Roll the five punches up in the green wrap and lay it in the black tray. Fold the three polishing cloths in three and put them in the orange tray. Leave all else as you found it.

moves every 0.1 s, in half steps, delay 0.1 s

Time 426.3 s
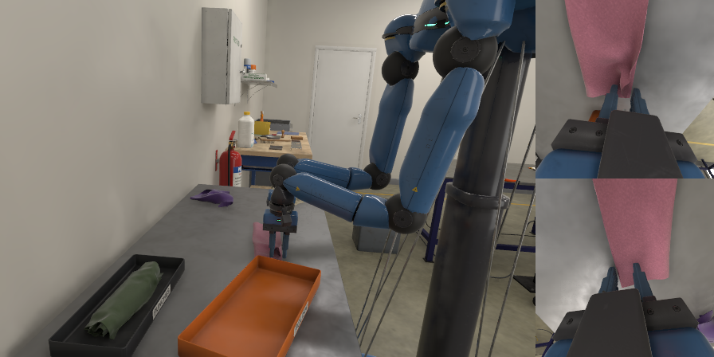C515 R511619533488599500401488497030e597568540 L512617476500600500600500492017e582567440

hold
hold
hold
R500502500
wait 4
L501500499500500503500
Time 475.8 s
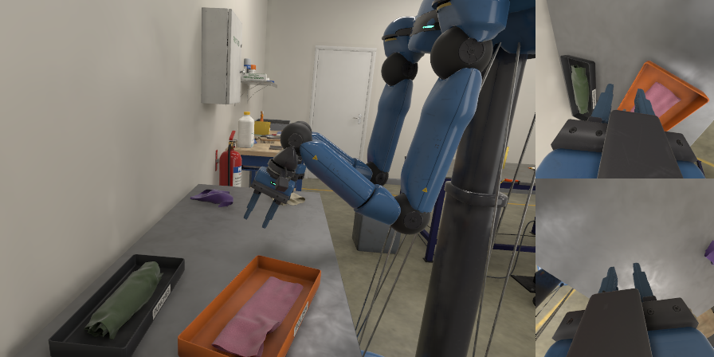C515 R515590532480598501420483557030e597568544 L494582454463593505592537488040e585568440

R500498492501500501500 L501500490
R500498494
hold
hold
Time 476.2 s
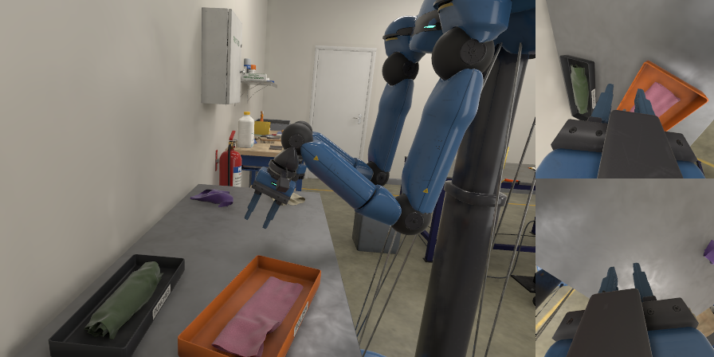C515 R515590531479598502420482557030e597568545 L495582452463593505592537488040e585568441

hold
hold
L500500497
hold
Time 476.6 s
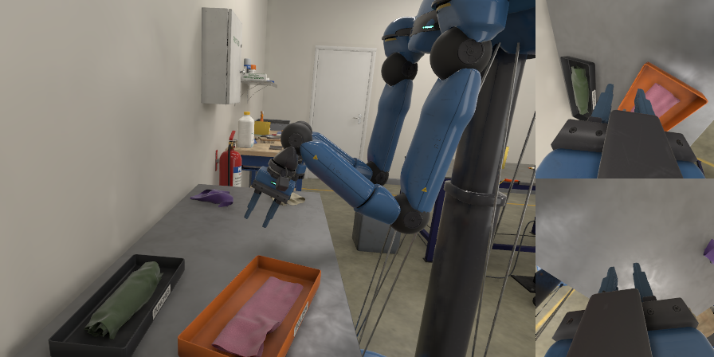C515 R515590532479598502420482557030e597568545 L494582454463593505592537487040e585568441

hold
R500500503500502500500
R502500507499504499500
R503500514499510499500
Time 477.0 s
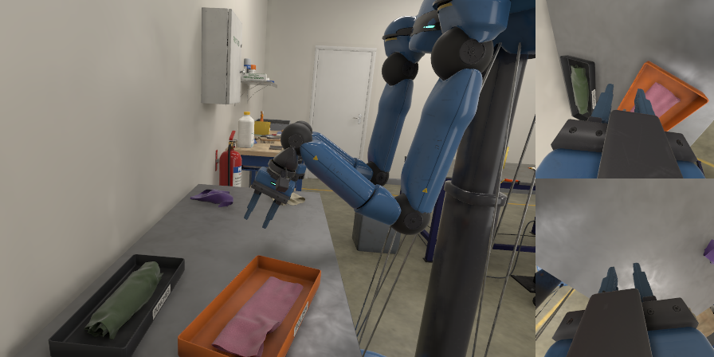C515 R515590532479598502420482558030e597568545 L494582453463593505592537488040e585568441

R505502518497516500500
R505502524496520499500
R506502528494524497500
R506504534496528496500
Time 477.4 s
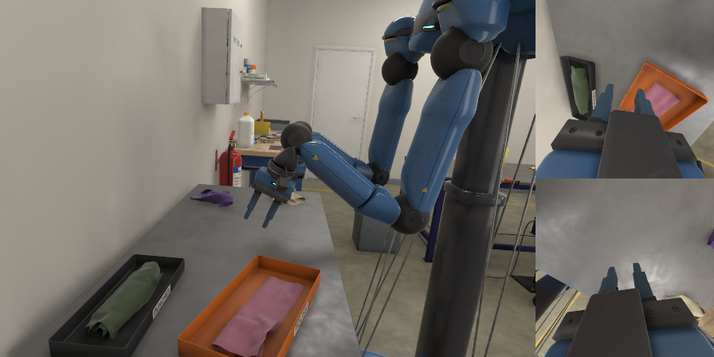C515 R516590536481598502427484566030e598568545 L494582453463593505592537488040e585568441

R506504537496530496500
R506504539494534497500
R506504542493536496500
R508504544494536494500
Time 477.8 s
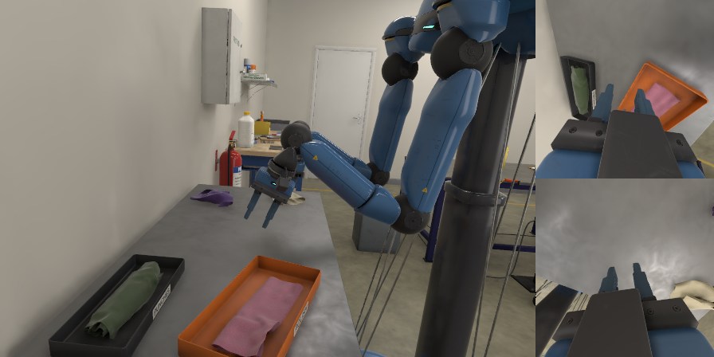C515 R517591545484599501447490584030e599568546 L494582453463593505592537488040e585568441

R508504544496536496500
R506506542494536497500
R506506542494536497500
R506506539496534496500
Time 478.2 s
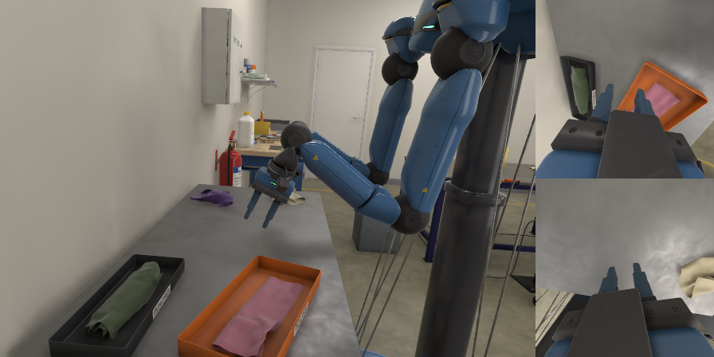C515 R519592553487599501468495595030e599568547 L494582453463593505592537488040e585568441

R506504537499532496500
R505506535499532496500
R502508535497532497500
R502508535497532497500
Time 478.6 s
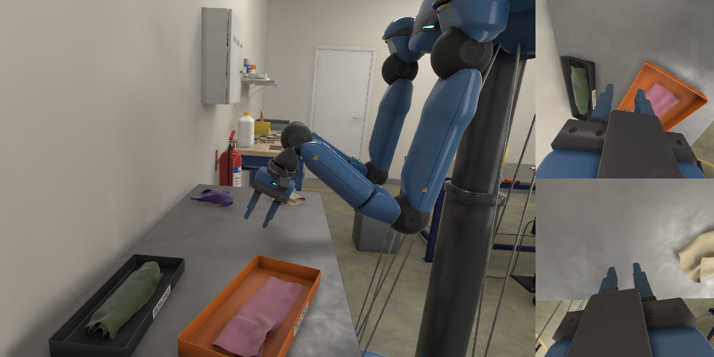C515 R520594563490600501496499600030e597568549 L494582453463593505592537488040e585568441

R502508538499534496500
R504510540499536496500
R502512541499538496500
R502512541499538496500
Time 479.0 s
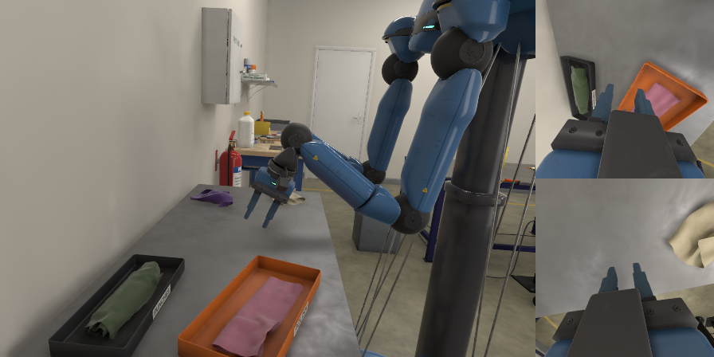C515 R521596570493600501519500598030e596568550 L494582453463593505592537488040e585568441

R502512538499536496500
R502512538499536496500
R501512537499534496500
R502512532500530497500
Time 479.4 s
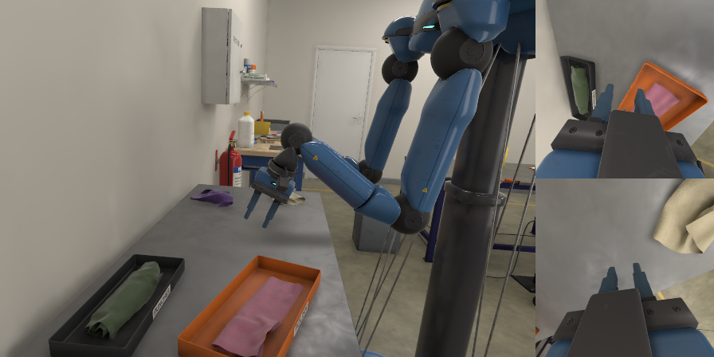C515 R521599579497600501546501589030e593567552 L494582453463593505592537488040e585568441

R502512530500528497500
R501508525499526499500
R499506521499520499500
R500506517500514497500
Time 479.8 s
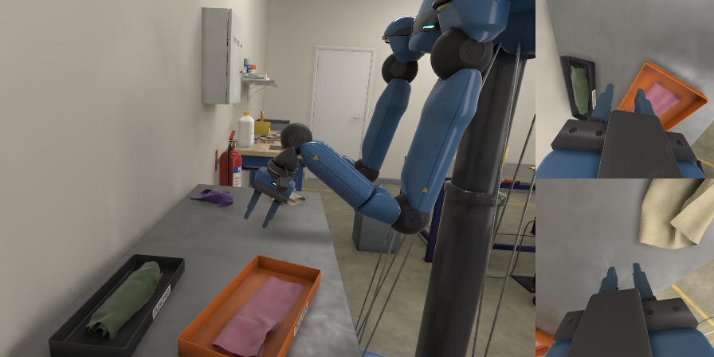C515 R521601585499600500564500576030e591567554 L494582453463593505592537488040e585568441

R502504510501510499500
R501500504500506500500
hold
R500500500
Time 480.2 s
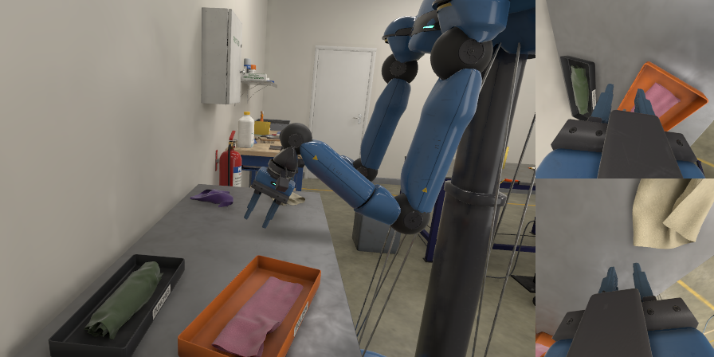C515 R521602588500600500571500571030e590567555 L494582453463593505592537488040e585568441

hold
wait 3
R499498501
hold
hold
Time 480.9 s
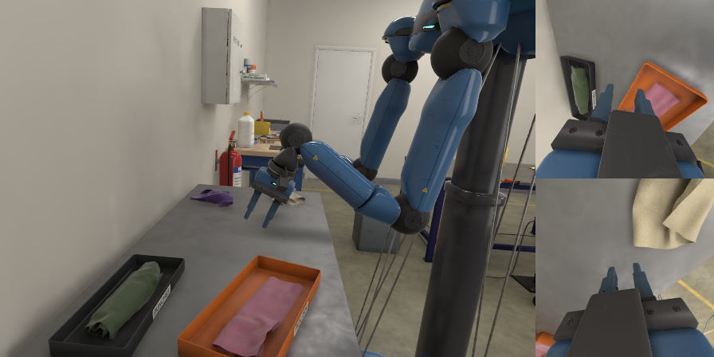C515 R521602588500600500571500571030e590567555 L494582453463593505592537488040e585568441

R503502506506500500496
R502502513511500497500
R502504521518502495500
R503506528525502494500
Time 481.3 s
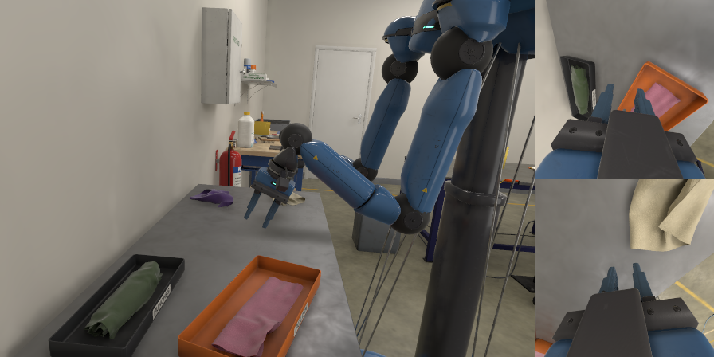C515 R521603590501600506571495570026e590567554 L494582453463593505592537488040e585568441

R506508534530502492500
R506508537532502492500
R505508535530502492500
R506508531524504490500
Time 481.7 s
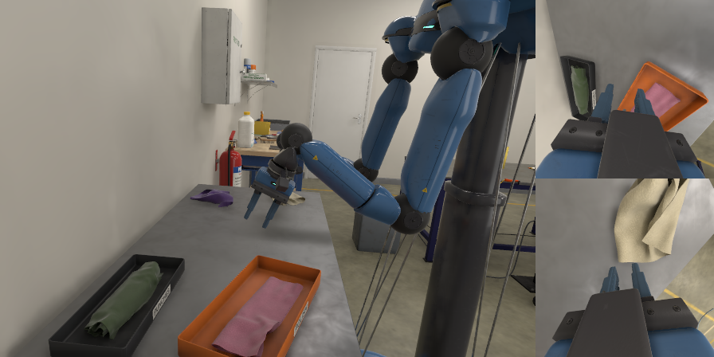C515 R523605598508595530571473565026e591567553 L494582453463593505592537488040e585568441

R505510527520504485500
R503512525517504483500
R502512527514506477500
R502512527512508473500
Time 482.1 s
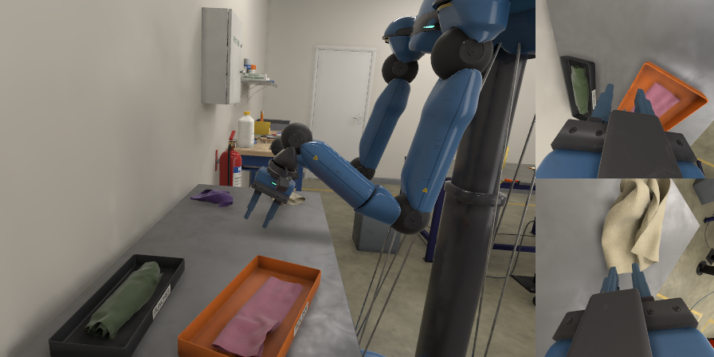C515 R524607604520589540569458559026e588566553 L494582453463593505592537488040e585568441

R501512525512508470500
R502512524511510469500
R502510521509510470500
R502506516508508474500
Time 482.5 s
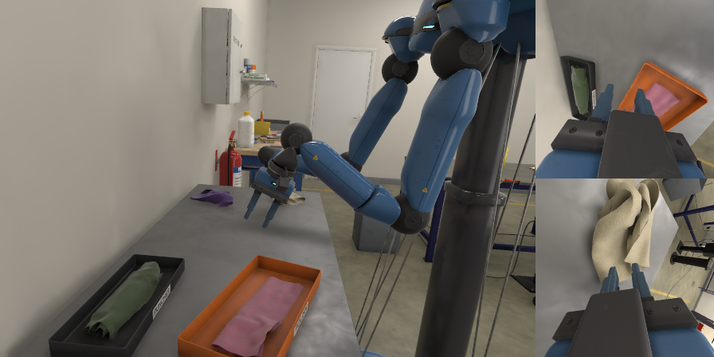C515 R524610610545577545559436549026e573561558 L494582453463593505592537488040e585568441

R502504510504506482500
R502502507503502489500
R501500504
R501500501501500499500
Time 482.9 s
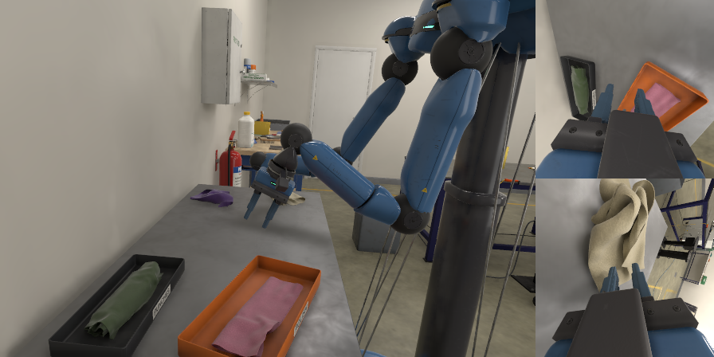C515 R524611611553571546554429546026e568559559 L494582453463593505592537488040e585568441

hold
hold
R501506501
R503512503497502500500
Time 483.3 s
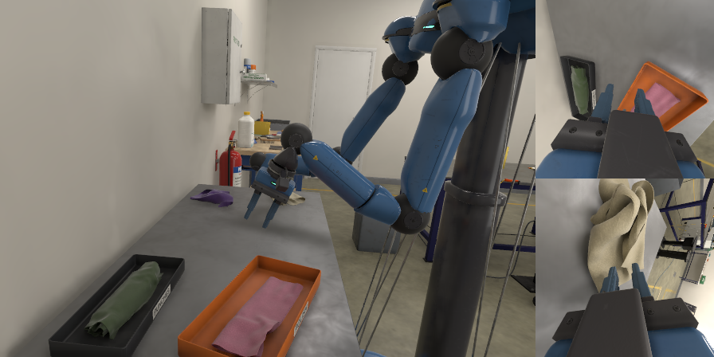C515 R524611612554570546554429546026e568559560 L494582453463593505592537488040e585568441

R506514506
R506512508
R510510507
R511504508
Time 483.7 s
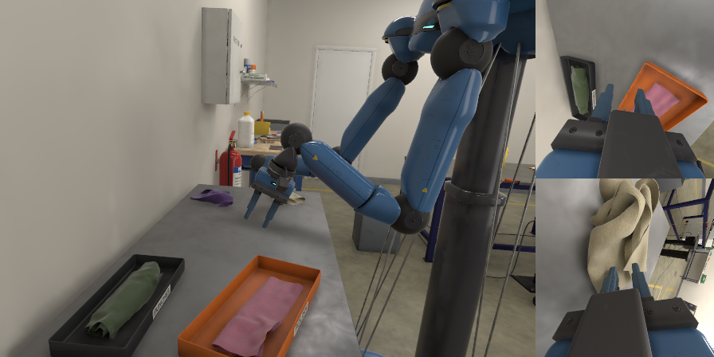C515 R526614613554571545554430546026e568559560 L494582453463593505592537488040e585568441

R511500508
R511498508500500500496
R510498510
R509496508
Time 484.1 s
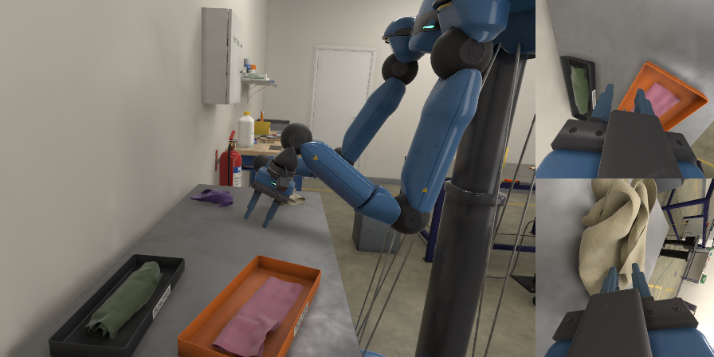C515 R528614615554571545554430546026e570560561 L494582453463593505592537488040e585568441

R507494504
R506494503
R503496503
hold
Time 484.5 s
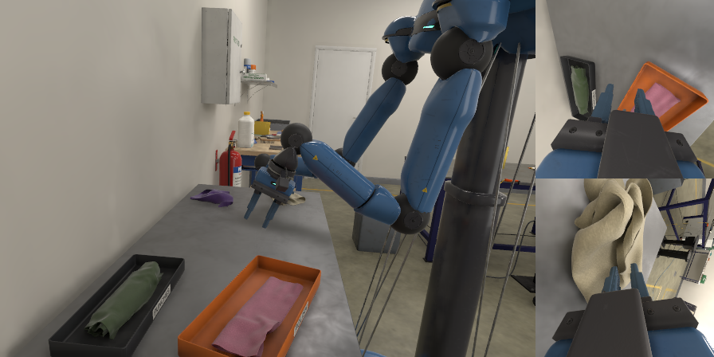C515 R529613616554571545554430546022e571560561 L494582453463593505592537488040e585568441

hold
R500498500500500500478
hold
R500498500
R500498500503498500500
R500496500
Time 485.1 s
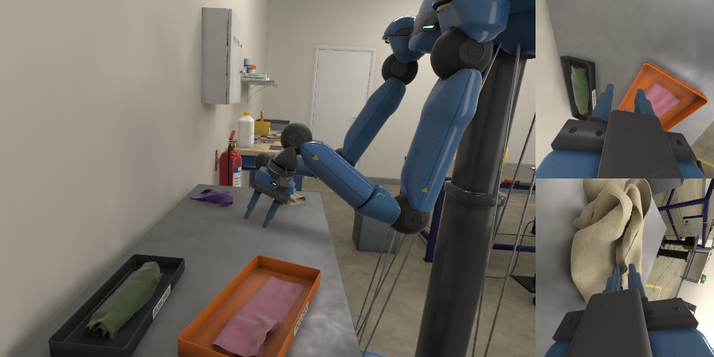C515 R529613616554571545554430546008e571560561 L494582453463593505592537488040e585568441

hold
hold
R500498500
hold
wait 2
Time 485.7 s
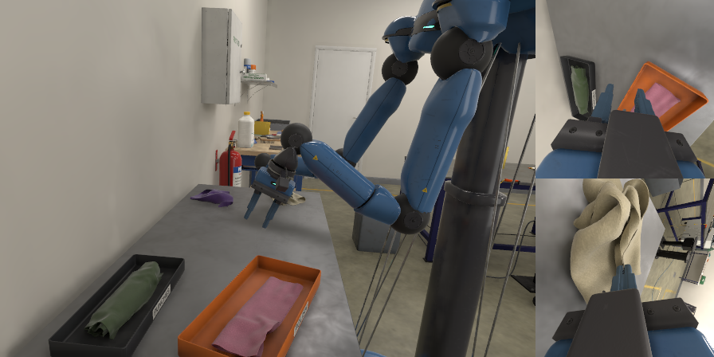C515 R529612616554570546554429546002e572560560 L494582453463593505592537488040e585568441

R501490496
R501480493
R504470490
R503466489500502500500
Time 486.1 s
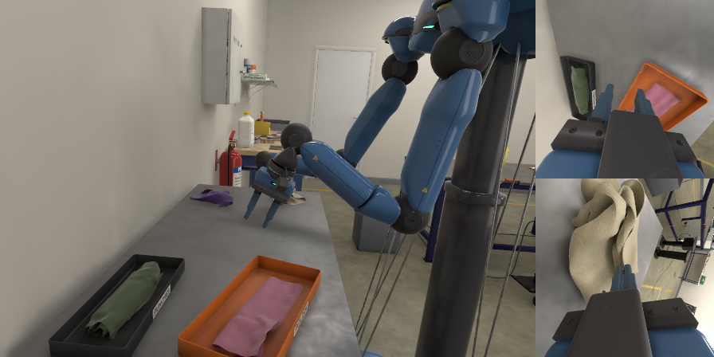C515 R530608615553571546554429546002e573561560 L494582453463593505592537488040e585568441

R503470489
R501478493
R503488497499500499500
hold
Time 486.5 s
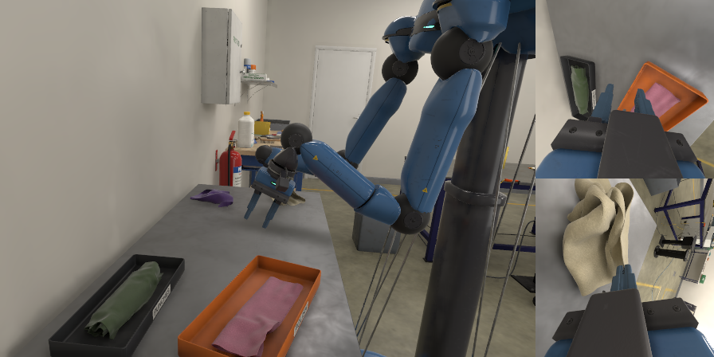C515 R530604613554571546554429545002e573561559 L494582453463593505592537488040e585568441

hold
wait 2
R499498496500498503500 L500500500500500500504
R498496493499496507500
R498492487497492511500 L500498503503500500500
